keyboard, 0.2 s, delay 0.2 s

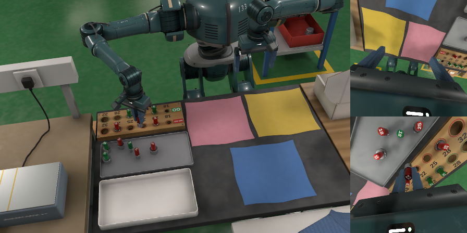R -211 984 956, 0 100 0, -86 0 51, 16. L 215 783 984, 0 100 0, -99 0 -15, 110. Base. Camera 1097, -5 72 70, 100 7 0

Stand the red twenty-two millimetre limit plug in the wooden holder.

R> d1 f13 w10 x6
